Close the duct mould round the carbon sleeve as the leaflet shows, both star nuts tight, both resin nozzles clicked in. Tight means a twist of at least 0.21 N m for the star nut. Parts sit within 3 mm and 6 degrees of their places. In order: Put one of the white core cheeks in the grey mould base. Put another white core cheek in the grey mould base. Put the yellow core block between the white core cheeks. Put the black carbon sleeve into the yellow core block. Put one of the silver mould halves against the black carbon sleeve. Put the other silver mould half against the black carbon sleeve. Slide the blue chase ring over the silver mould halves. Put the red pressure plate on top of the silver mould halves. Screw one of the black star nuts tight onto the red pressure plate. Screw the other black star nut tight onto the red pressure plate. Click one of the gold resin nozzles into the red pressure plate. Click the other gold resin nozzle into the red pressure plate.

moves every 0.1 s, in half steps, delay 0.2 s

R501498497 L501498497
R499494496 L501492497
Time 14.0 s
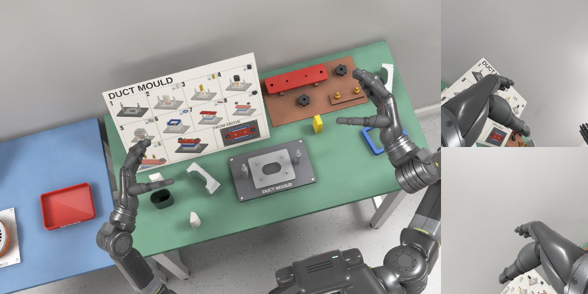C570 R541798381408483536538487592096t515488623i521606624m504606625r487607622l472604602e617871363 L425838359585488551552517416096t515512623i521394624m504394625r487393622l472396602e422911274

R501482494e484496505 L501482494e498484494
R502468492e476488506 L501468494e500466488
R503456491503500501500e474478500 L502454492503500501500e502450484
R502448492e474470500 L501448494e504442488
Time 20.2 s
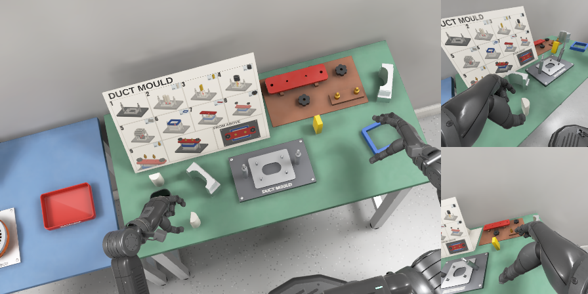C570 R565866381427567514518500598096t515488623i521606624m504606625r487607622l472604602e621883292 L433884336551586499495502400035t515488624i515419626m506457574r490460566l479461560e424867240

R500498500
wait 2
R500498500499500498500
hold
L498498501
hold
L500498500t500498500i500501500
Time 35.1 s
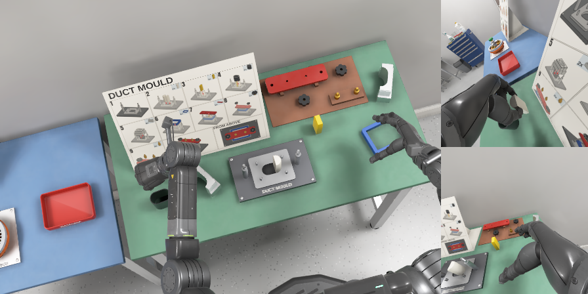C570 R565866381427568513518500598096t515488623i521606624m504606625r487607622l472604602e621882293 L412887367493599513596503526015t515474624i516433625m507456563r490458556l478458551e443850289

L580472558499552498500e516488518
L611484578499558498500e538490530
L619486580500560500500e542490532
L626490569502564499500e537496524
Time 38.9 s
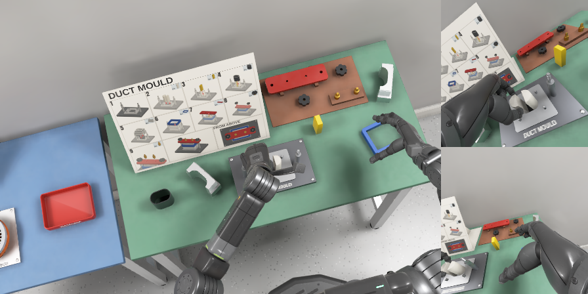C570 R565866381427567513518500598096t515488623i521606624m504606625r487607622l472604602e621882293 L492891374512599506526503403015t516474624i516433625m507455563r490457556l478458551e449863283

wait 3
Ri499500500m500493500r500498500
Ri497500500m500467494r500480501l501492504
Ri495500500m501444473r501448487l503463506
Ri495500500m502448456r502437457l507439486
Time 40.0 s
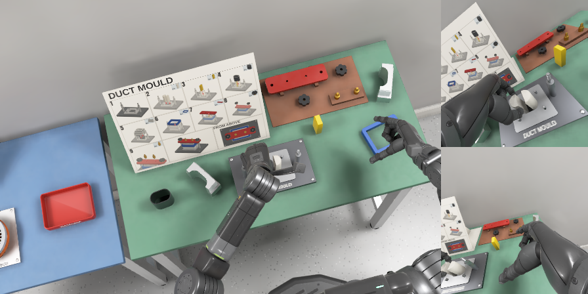C570 R565866381427567513518500598072t515488623i515605624m506544582r489540577l480539579e621882293 L492891374512599506526503404015t516474624i516433625m507455563r490457556l478458551e449863283

Rm500500496r500500498l500500498
Rm500500497r500501497l500500498
Rl500500498
hold
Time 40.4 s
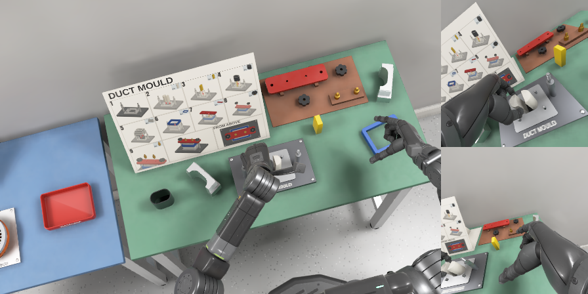C570 R565866381427567513518500598072t515488623i515605624m506544575r490540569l479539561e621882293 L492891374512599506526503404015t516474624i516433625m507455563r490457556l478458551e449863283

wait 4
R483506514501494494500t500505502i500490502 Lt500490498i501510498
R464518533502484489500t500510502i500484502 Lt500499500i500501500
R438532559502472482500t500511501i500484501 Lt500501500i500499500
R420544578503464475500t500512500i500488500 Lt500501500i500499500
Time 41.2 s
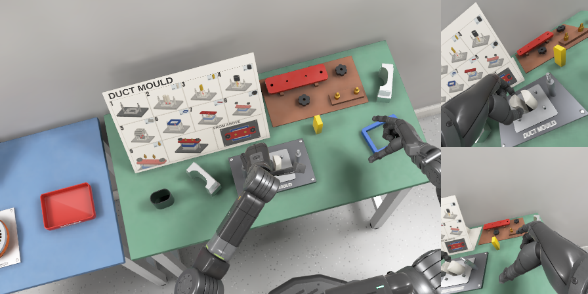C570 R563867382428569512515499599067t515490624i515600625m506544574r490540567l479539560e621882294 L492891374512599506526503404016t516475624i515433626m507455563r490457556l478458551e449863283

R408550590505458471500t500510500i500490500e472468626 L497498499t500502500i500498500
R410550589505458471500t500511500i500495500e456466619 L497494499t500502500i500498500
R424540573504464476500t500501500i500499500e452470598 L495476496t500507500i500493500m500501504r500502502l500501501
R442528554502474482500t500510500i500491499m500500499r500500498l500500499 L491454494501500497500t500506500m500502507r500502506l501502505
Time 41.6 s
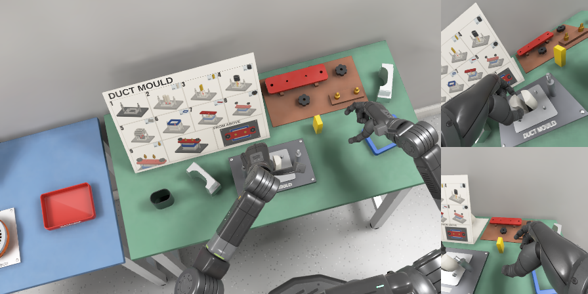C570 R548877397440580496490497599044t515504625i515583626m506544574r490540567l479539560e619878314 L492891374512599506526503404019t516477625i515431626m507455563r490457556l478458551e449863283

R465516530504484488500t499500500i500499500m499500500r500500499l500500499 L483424489502502489500t500504500m500502507r500500505l500501504
R479506516503492493500t500503500m499500500l500501500 L467410483506504480500m500500506r500500503l500501503
R489502505502496496500t500501499m500500501l500500501 L429432468506504470500m500500505r500500502l500500502e435496454
R494500502t500502500i500501500m501500500 L390472452507506462500r500500502e417512416
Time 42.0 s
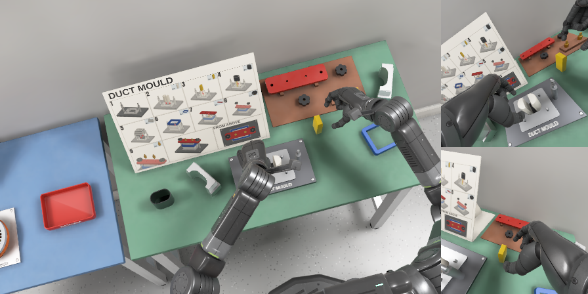C570 R539883407451586488473498596036t515511625i515579625m506544574r490540565l479539559e611873329 L490881373517598507526503403027t516483625i515424626m507457570r490459561l478460555e447861284

L366498444505506461500t499500500r500500502
L363504443507506460500r500500502l500500502
L366504444507506460500r500500502
L369504445507506460500r500500502
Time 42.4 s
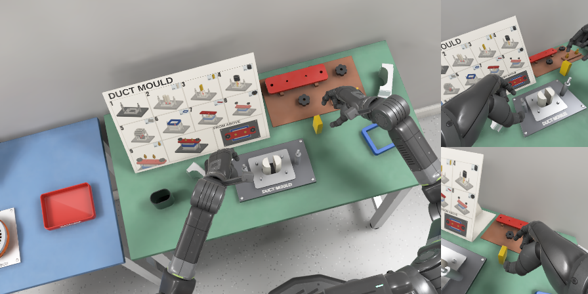C570 R537883408452587488472498596036t515512625i515581625m506544574r490540566l478539560e609872331 L470875365540591510522501403028t515483625i515424626m507457574r490459563l478460556e433862270

L371502445507506462500l501500501
L379502450506506465500r500501501l501500501
R499498498 L405502459505504471500r500501501
L433500470505504478500
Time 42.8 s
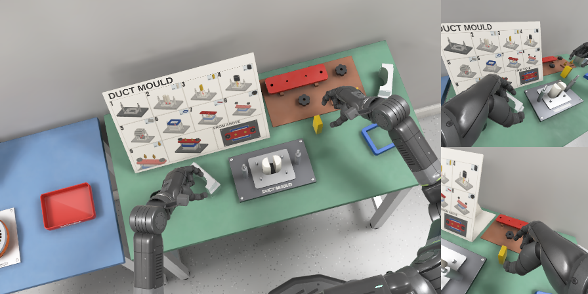C570 R538883408452587488472498596035t515512625i515581625m507543574r490540566l478539560e609872330 L445875354562577512519500402028t515483625i515424626m507457574r490459565l478460558e423863251

L462500482503502486500l500501501
L478498488500502493500
L491500494
L495498496499500498500
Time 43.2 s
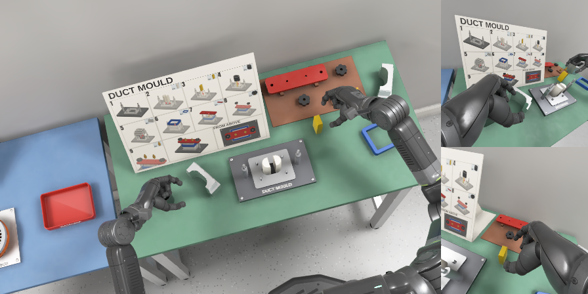C570 R537883408452587488472498596035t515512625i515581625m507543574r490540566l478539560e609872331 L433875349573567513517501401028t515483625i515424626m507457574r490460566l479461559e421862246

hold
hold
L501498497
hold
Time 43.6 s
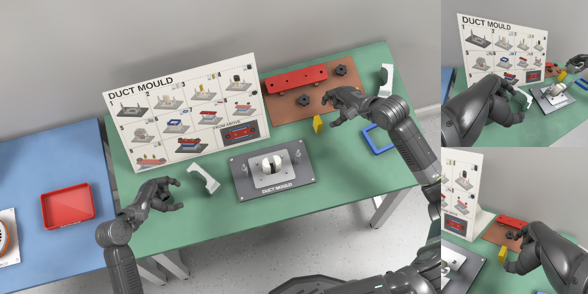C570 R537883408452587488472498596035t515512625i515581625m507543574r490540566l478539560e609872331 L432875348573567512516500401028t515483625i515424626m507457574r490460566l478461560e420862246

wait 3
R502496496
L503496498
hold
R501498497
hold
hold
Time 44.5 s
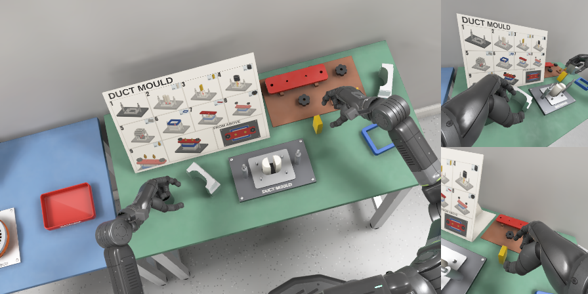C570 R538883408452587488472498596035t515512625i515581625m507543574r490540566l478539560e609872330 L432875349573567512517500401028t515483625i515424626m507457574r490460566l478461560e420862246

R492510495t500504500i500495500
R485524495
R480534494t500504500i500495500
R478534495t500504500i500495500
R480534494t500504500i500495500
R482530495501500502500t500504500i500495500
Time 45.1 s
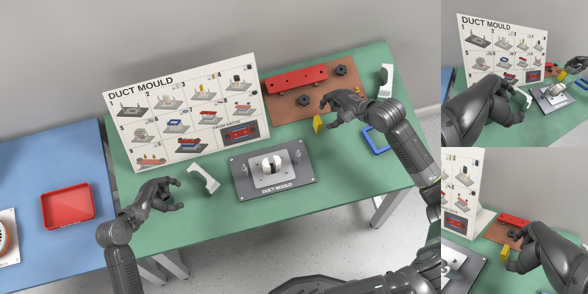C570 R535887407452587488472498596030t515515625i515576625m507543574r490540566l478539560e608874329 L432875348573567512517500401028t515483625i515424626m507457574r490460566l478461560e420862246

R488520496t500505500i500495500
R493510497t500505500i500495500
Rt500505500i500495500
Rt500506500i500495500
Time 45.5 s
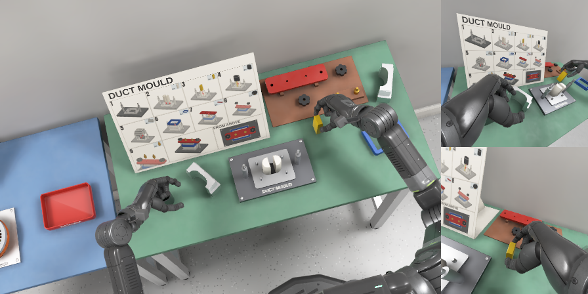C570 R531893407452587488472497596022t515520625i515571626m507543574r490540566l478539560e605876328 L432875348573567512517500401028t515483625i515424626m507457574r490460566l478461560e420862246

Rt500503500i500499500
Rt500507498i500493498m500500499l500500499
Rt501513496i502487496m500500497r500500497l501500497
R501498497t501518495i502482494
Rm500500497r500500497
Rm500500497r500500497l501501497
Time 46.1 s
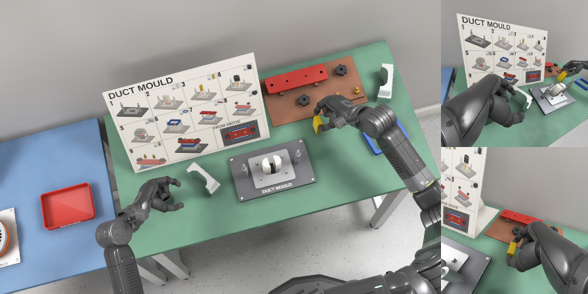C570 R531894406452587488472497596016t515524624i515567625m507544573r490540565l478539559e605876327 L432875348573567512517500401028t515483625i515424626m507457574r490460566l478461560e420862246

R501494497m500500497
R501490497m500500497r500500497
R502480499m500500497r500500497l500500498
R502470499
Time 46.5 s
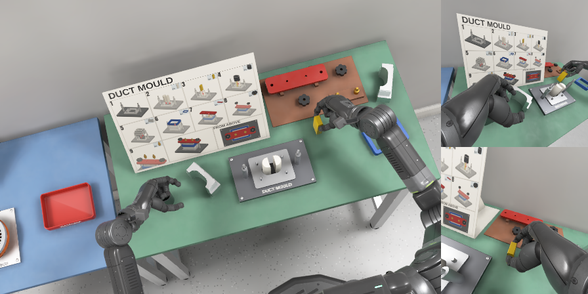C570 R531894406452587488472497596015t515525624i515566625m507544569r490540561l479540555e605876327 L432875349573567512516500401028t515483625i515424626m507457574r490460566l478461560e420862246

R502464499m500500497r500501497l500500498
R501466497
R502478499
Rm500501498r499501499l500501499
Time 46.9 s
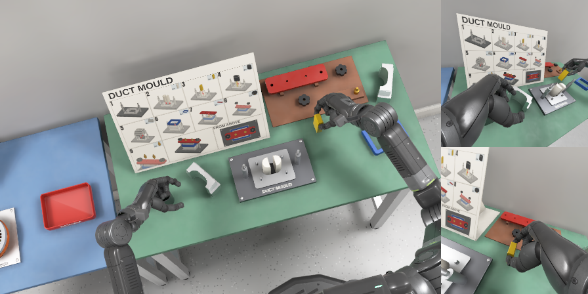C570 R531890406452587488472497596015t515525624i515566625m507544566r490540558l479540553e606875329 L432875349573567512516500401028t515483625i515424626m507457574r490460566l478461560e420862246

R502496499
hold
Rr500501499l500501499
R492492491
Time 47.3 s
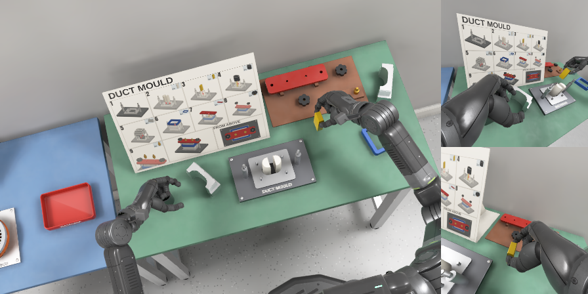C570 R531887406452587488472497596016t515525624i515566625m507545563r490542557l478541552e606874330 L432875348573567512517500401028t515483625i515424626m507457574r490460566l478461560e420862245

R478480476500502500500
R453460457
R431442438500502500500
R415430424499502498500
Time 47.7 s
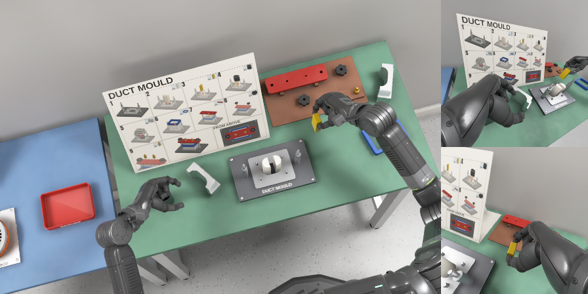C570 R529885404451587489472497596016t515525624i515566625m507545563r490542556l478542551e605875330 L432875349573567512516500401028t515483625i515424626m507457574r490460566l478461560e420862245

R408424417499504498500
R407422415 L499498498
R407422415498504501500
R419444426
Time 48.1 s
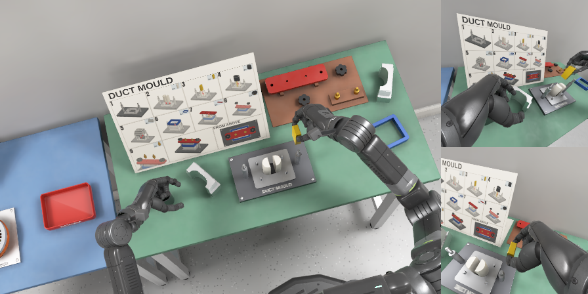C570 R512872389452587489475498597016t515525624i515566625m507545563r490542556l478542551e596876332 L432875348573567512516500401028t515483625i515424626m507457574r490460566l478461560e420862245

R437480440500502500500
R463514462499502498500
R485528484
R498526497
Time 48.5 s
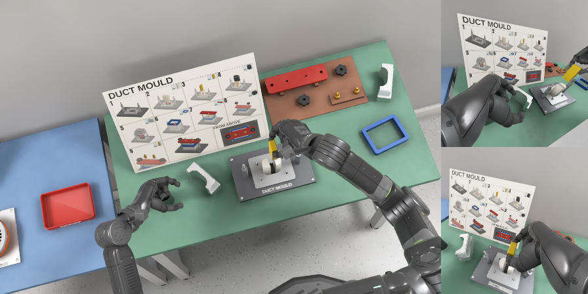C570 R497864376452587490477498597016t515525624i515566625m507545563r490542556l478542551e581876335 L432875348573567512516500401028t515483625i515424626m507457574r490460566l478461560e420862246

R503520501
R504512499
R503508498
R502504499
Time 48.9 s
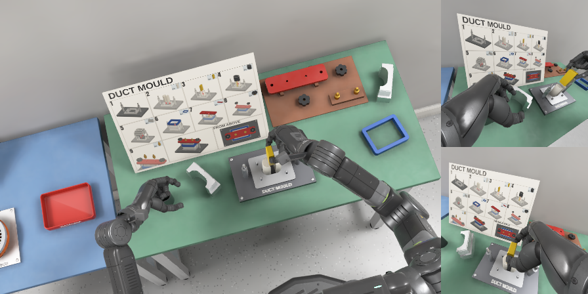C570 R496869375452587490477499597016t515525624i515566625m507545563r490542556l478542551e581878332 L432875348573567512516500401028t515483625i515424626m507457574r490460566l478461560e420862246

R502500499
hold
R502498499
hold
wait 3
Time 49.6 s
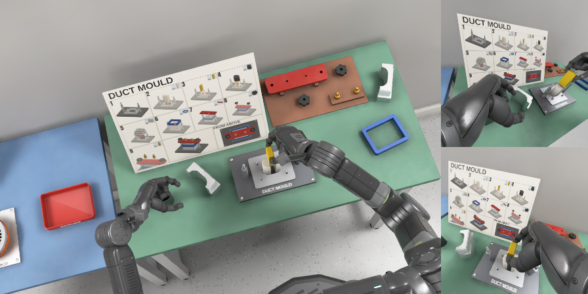C570 R496870375452587490477499597016t515525624i515566625m507545563r490542556l478542551e581879331 L432875348573567512516500401028t515483625i515424626m507457574r490460566l478461560e420862246

Lt500503500i500496500m499500504
Lt500512501i503486501m499498521
Lt500522500i504477500m498477542
Lt500524498i506479499m500445545
Lt500519498i506484498m501446530
Li505491498m502462511
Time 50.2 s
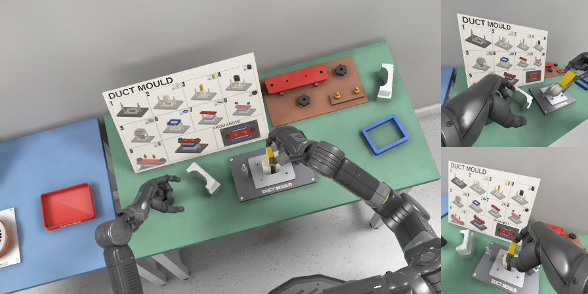C570 R496870375452587490477499597016t515525624i515566625m507545563r490542556l478542551e581879331 L432875348573567512516500401056t515498625i518406627m505448606r490460566l478461560e420862246

Lm501481500
hold
hold
Lm500498500
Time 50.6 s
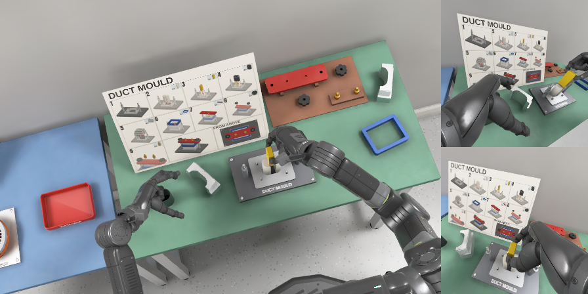C570 R496870375452587490477499597016t515525624i515566625m507545563r490542556l478542551e581879331 L432875348573567512516500401096t515512623i524394624m506397626r490460566l478461560e420862246

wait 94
R504500499 Lt500489502i500509501m500506500
R506504498501500502500 L502496499t500483502i500514501m500511500
R506506498 L502494499t500484501i500514501m500512500
R504504499 Lt500488500i500512500m500512500
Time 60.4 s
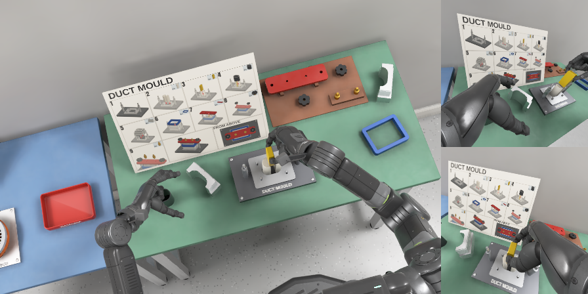C570 R496870375452587490477499597016t515525624i515566625m507545563r490542556l478542551e581879331 L432875348573567512516500401095t515507624i524399625m506396625r490460566l478461560e420862246

R503504501 L503494498t500496500i500505500m500512500
R502506499 L502494499t500496500i500504500m500505500
R502506499 L502494499i500503500m500505500
R502508499 L499496498501500502500t500496500i500501500m500500499
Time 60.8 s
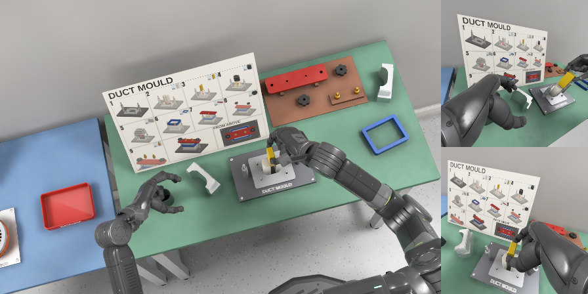C570 R496872375451587490477498597016t515525624i515566625m507545563r490542556l478542551e583879330 L432875348573567512517500401066t515493625i524413625m506412625r490460566l478461560e420862246

R502512499 L486504500500496507500t501491500i499504500m500503500r500500498l501499498
R503518498 L462516501496490517500t500499500i500501500m500501500r500499500l501500500
R503522498 L436532504494482528500t500502500m500502501r500500501
R502526499 L417542504494478535500m500501500r500500501l500500501
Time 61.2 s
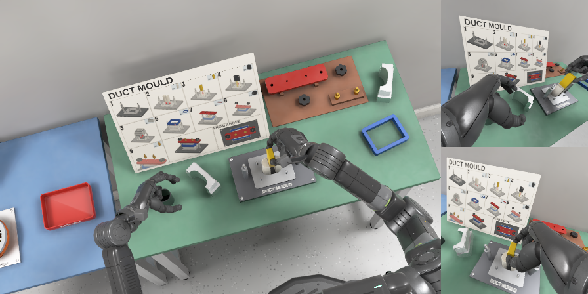C570 R496874375451587490477498597016t515525624i515566625m507545563r490542556l478542551e583880329 L430875349571569513518500402057t515487625i523416625m506414625r490460565l479461559e420862245

R501526497 L421542503494480535500
R502526499 L440530503496484527500
R503526498 L463520502496490517500
R502526499 L479508501498494511500
